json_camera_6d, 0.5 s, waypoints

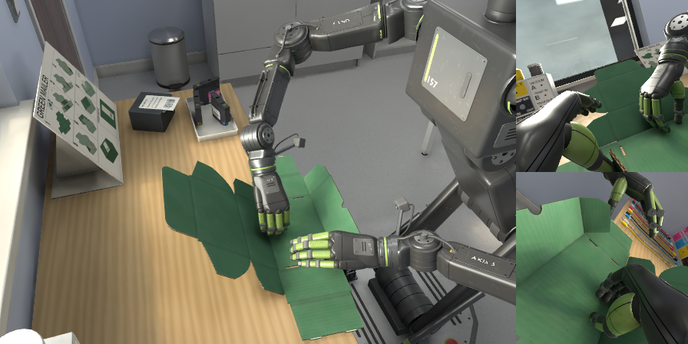R 48 126 1097, 1 75 66, 31 62 -72, 24, tips 15 27 125, 21 66 125, 4 66 125, -13 67 121, -28 68 109. L 125 172 949, -61 34 71, 79 33 52, 96, tips 13 13 123, 21 -106 124, 4 -106 125, -12 -107 121, -28 -105 102. Base. Camera 1641, -1 -75 -66
{"right": {"position": [0.048, 0.126, 1.097], "rotation": [0.949, -0.214, 0.231, 0.315, 0.623, -0.716], "gripper": 0.024, "thumb": [0.015, 0.027, 0.125], "index": [0.021, 0.066, 0.125], "middle": [0.004, 0.066, 0.125], "ring": [-0.013, 0.067, 0.121], "little": [-0.028, 0.068, 0.109]}, "left": {"position": [0.125, 0.172, 0.949], "rotation": [0.060, -0.883, 0.466, 0.787, 0.329, 0.522], "gripper": 0.096, "thumb": [0.013, 0.013, 0.123], "index": [0.021, -0.106, 0.124], "middle": [0.004, -0.106, 0.125], "ring": [-0.012, -0.107, 0.121], "little": [-0.028, -0.105, 0.102]}, "base": [0.000, 0.000, 0.000]}

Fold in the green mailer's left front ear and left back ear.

{"right": {"position": [0.052, 0.132, 1.108], "rotation": [0.949, -0.221, 0.224, 0.314, 0.618, -0.720], "gripper": 0.027, "thumb": [0.021, 0.025, 0.126], "index": [0.021, 0.066, 0.125], "middle": [0.004, 0.066, 0.125], "ring": [-0.013, 0.067, 0.121], "little": [-0.028, 0.069, 0.109]}, "left": {"position": [0.127, 0.181, 0.941], "rotation": [0.018, -0.962, 0.273, 0.921, 0.122, 0.370], "gripper": 0.096, "thumb": [0.016, 0.011, 0.123], "index": [0.021, -0.106, 0.124], "middle": [0.004, -0.106, 0.125], "ring": [-0.013, -0.107, 0.122], "little": [-0.028, -0.105, 0.102]}, "base": [0.000, 0.000, 0.000]}
